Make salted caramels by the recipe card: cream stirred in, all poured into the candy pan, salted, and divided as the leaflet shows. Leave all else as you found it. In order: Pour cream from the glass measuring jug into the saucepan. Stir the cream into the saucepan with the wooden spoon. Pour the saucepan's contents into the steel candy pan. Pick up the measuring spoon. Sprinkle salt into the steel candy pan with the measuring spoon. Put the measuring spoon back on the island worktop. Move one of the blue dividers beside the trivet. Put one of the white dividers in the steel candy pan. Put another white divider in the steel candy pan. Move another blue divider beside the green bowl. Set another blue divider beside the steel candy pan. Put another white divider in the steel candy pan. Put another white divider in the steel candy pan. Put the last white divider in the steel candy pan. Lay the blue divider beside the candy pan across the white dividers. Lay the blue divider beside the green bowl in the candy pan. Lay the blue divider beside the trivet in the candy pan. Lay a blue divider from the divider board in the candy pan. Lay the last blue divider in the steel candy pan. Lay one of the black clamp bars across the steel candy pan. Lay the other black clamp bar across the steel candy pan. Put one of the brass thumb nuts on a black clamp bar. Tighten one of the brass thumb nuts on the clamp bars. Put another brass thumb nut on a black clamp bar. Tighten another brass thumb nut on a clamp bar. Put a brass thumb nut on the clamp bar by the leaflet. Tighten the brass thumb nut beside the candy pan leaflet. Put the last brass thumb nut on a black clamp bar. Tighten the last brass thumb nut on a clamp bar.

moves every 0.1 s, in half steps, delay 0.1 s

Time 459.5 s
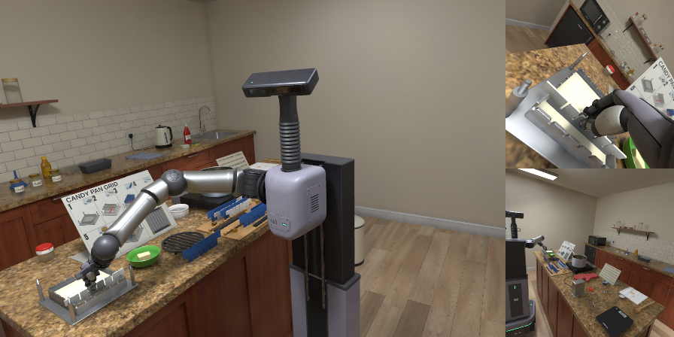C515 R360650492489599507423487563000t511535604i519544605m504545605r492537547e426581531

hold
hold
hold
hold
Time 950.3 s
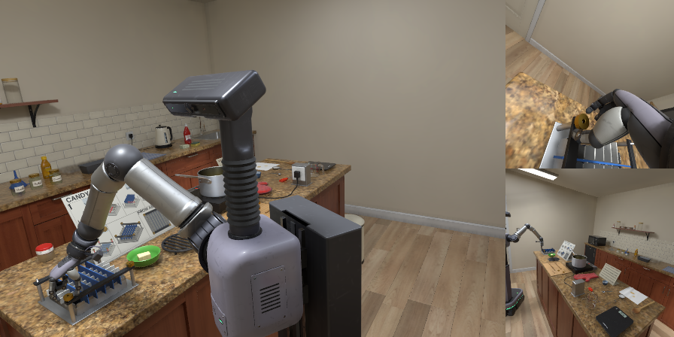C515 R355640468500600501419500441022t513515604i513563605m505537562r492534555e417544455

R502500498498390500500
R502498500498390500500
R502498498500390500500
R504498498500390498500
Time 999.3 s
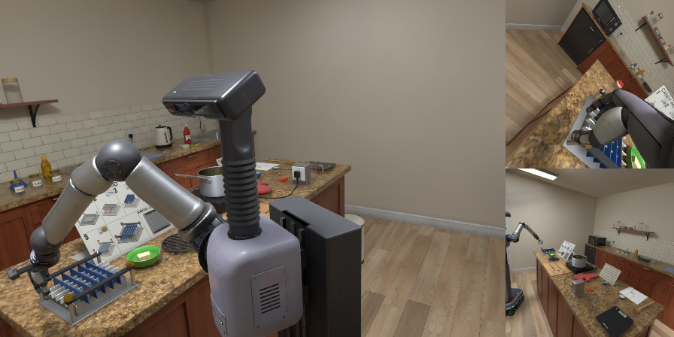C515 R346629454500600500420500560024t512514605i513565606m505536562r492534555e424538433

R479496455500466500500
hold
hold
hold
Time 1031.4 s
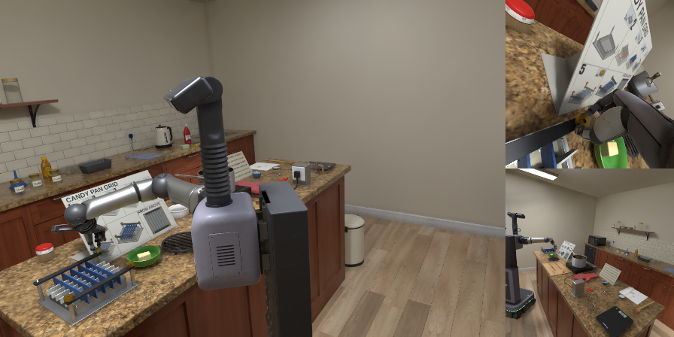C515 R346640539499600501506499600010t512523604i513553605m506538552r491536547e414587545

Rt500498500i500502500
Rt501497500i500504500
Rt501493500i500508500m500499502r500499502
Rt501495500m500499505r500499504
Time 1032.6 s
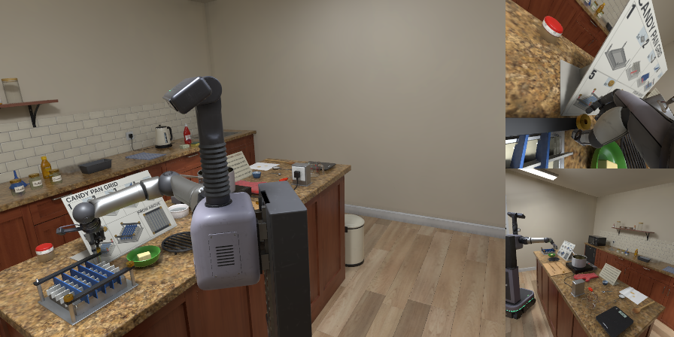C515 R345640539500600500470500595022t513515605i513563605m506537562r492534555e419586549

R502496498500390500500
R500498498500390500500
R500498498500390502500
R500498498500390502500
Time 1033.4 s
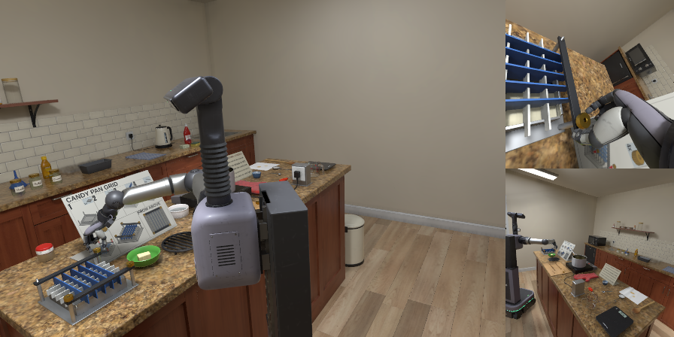C515 R346640539501600500401501488022t513515605i513563605m506537562r492534556e440589561

R498496498500388502500
R500496498500388500500
R500496496500388502500
R501496494500388502500e414504455
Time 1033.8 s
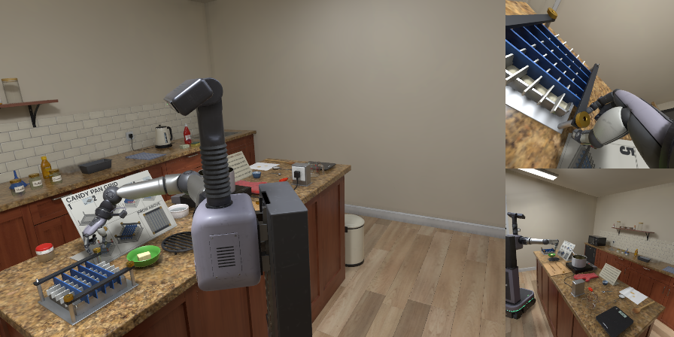C515 R345640539501600501431501428022t513515605i513563605m506537562r492534556e434590559

R501498494500388502500
R501498494498408500500
R500498496498446500500
hold
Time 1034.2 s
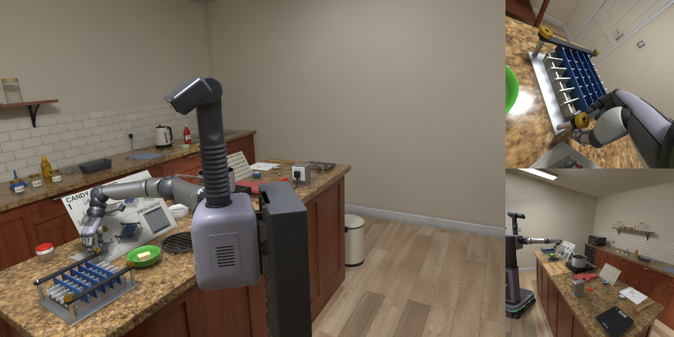C515 R345640538500600499486499401022t513515605i513563605m506537562r492534556e419590549

hold
R504498498
hold
hold
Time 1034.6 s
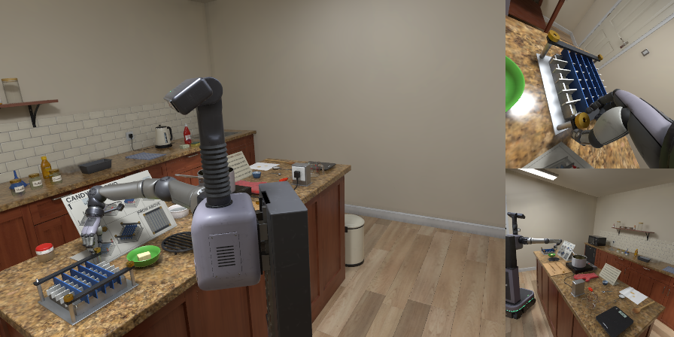C515 R345640539500600499491499400022t513515605i513563605m506537562r492534556e416591547

hold
Rt500505500i500494500
hold
Rt500505500i500494500
Rt500504500i500494500
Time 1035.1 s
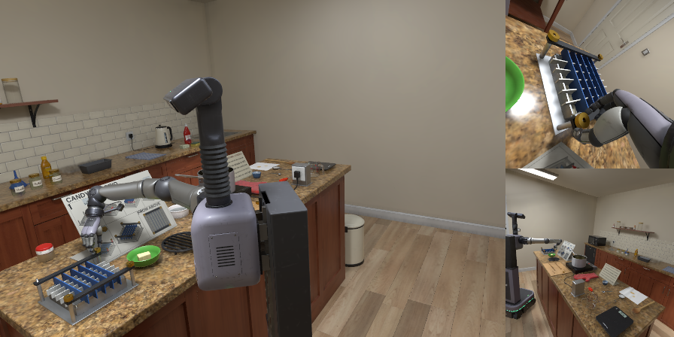C515 R345640538500600500491500400017t513518605i513559606m506537562r492534556e416591547

Rt500504500i500494500
Rt500504500i501494500
Rt500501499i501496499
Rt501508498i502490497m500500499r500500499
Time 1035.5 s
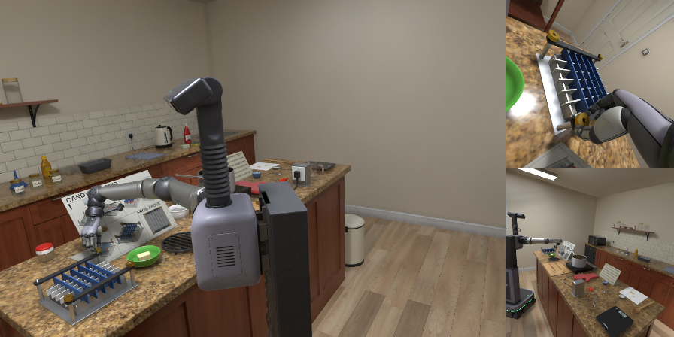C515 R345640538500600500491500400012t513521604i513554606m506537562r492534556e416591547

Rt501515495i502484494m500500497r500500497
Rt502519494i503481492
Rm500500497
Ri503481493m500500497r500500498
R502498500500510500500r500500498
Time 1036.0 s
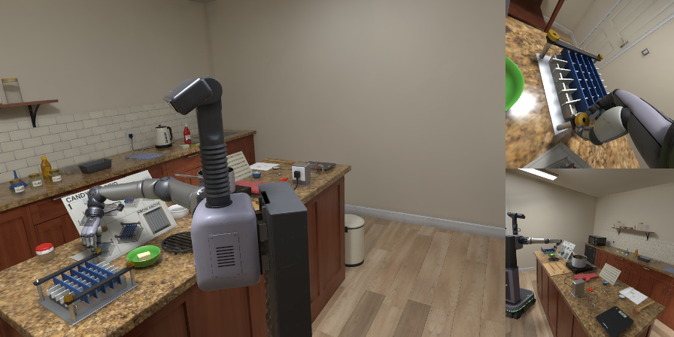C515 R345640538500600500491500400009t513523604i513553605m506537559r492534553e416591547

R502498500502540500500m500500497r500500498
R502498500502572500500
R502498500500592500500m500500498r500500498
R502498500498600502500m500500498
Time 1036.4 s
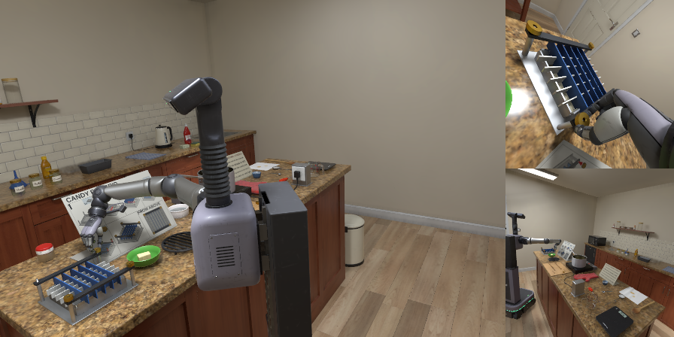C515 R345640539500600501463501407009t513523604i513553605m506537556r492534550e422590551

R502498500498600502500
R502498498500600502500m500500498r500501498
R502498498500600502500
R502498498500600502500
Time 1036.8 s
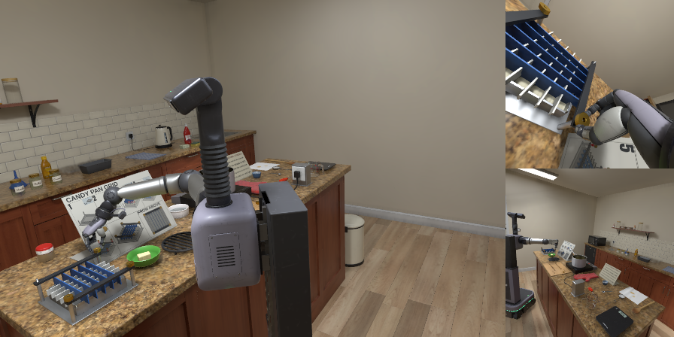C515 R345640539501600501416501446009t513523604i513553605m506537553r492535548e435589559

R502496498498600502500
R502496496500600502500m499501500r500501499
R502498496500600500500
R500498496500600500500e471498491
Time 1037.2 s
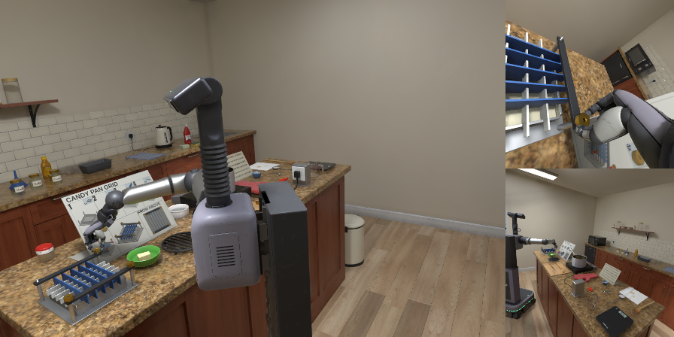C515 R345640539500600500400500504009t512523604i513553605m505538553r492536547e440589561

R500496498500600500500
R500498498502602500500
R500498498502602500500
R500498496502602500500e432492463
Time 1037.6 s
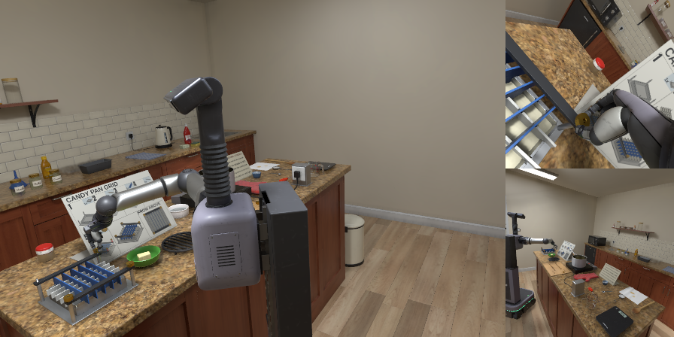C515 R345640539500600499421501562010t512523604i513553605m505538553r492536547e434588558

R500496496502600500500
R500498496502600500500
R500498496502600500500
R500496496500590500500
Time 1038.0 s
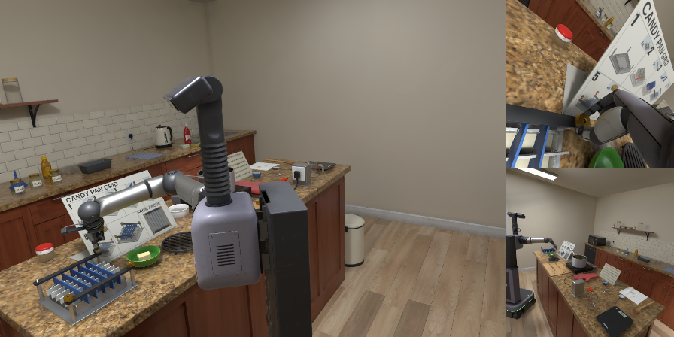C515 R346640539500600500472500596010t511523604i513553605m505538553r492536547e422586551

R500496496500560498500
hold
hold
Rt505518495
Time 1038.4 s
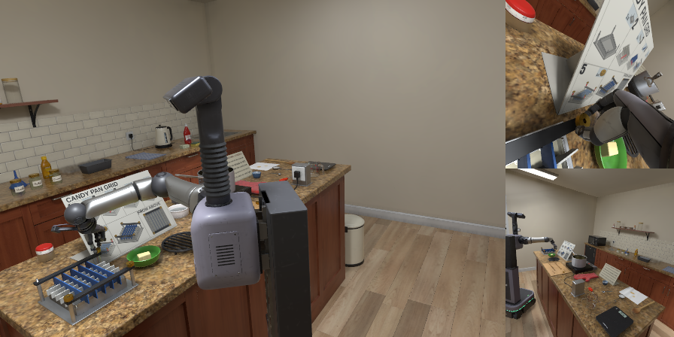C515 R346640539500600500506500600010t511523604i513553605m505538553r492536547e414586544

hold
hold
hold
Rt503511497i502488496
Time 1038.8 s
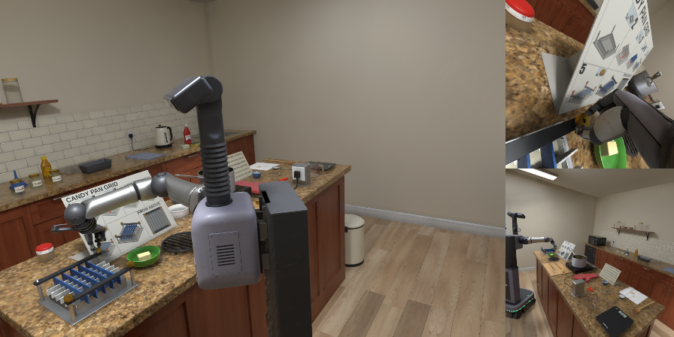C515 R346640539500600500506500600011t512523604i513554606m505538553r492536547e414586544

Rt500502500i500498500
Rt500499500i500501500
Rt500498500i500502500
Rt500496499i500503499
Rt500494500i500506500m500500501r500499501
Rt501495500i500508500m500500502r500499504
Ri500505500m500500505r500499505
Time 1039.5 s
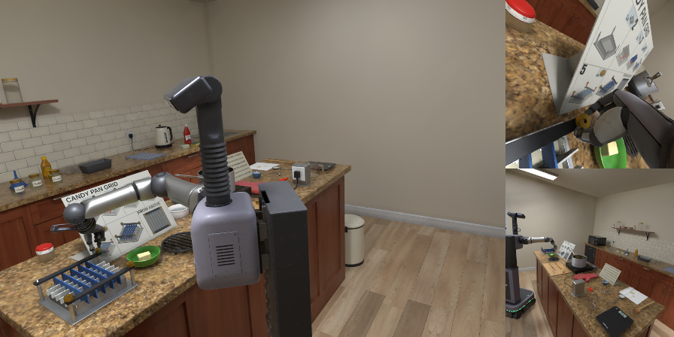C515 R345640539500600500506500600017t512519604i512558605m505538553r492536547e414586544

Rm500500505r500500505
Rm500500505r500499505
R502498498500486500500m500499504
R502498500500450500500m500499503
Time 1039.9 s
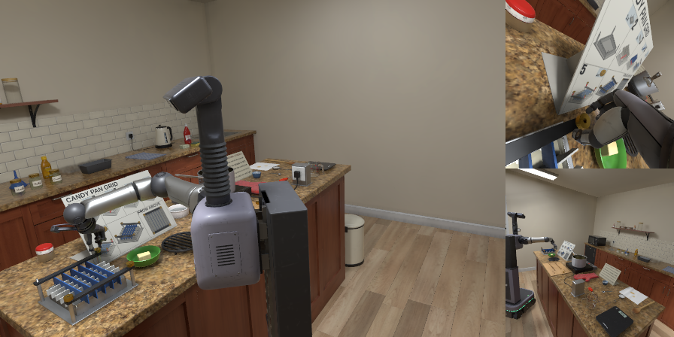C515 R345640539500600500506500600022t512516604i512563605m505538559r492534553e414586544

R502498500500416502500m500499502e555504548
R502498500500396502500
R502498498502392502500
R500498496502390500500
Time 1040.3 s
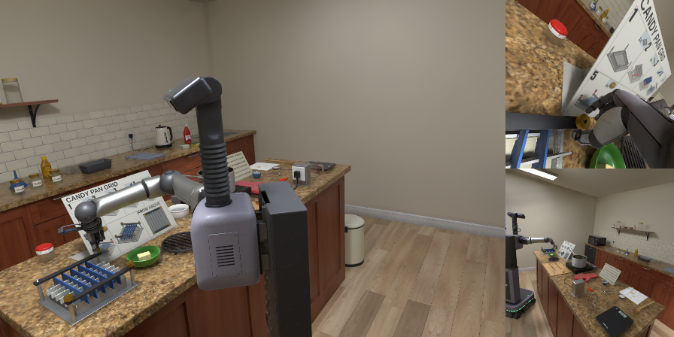C515 R345640539500600499464501593022t513516604i513563605m505536562r492534555e422586551

R500498496500390500500
R500498498500390500500
R502498498500390502500
R502496498500390502500
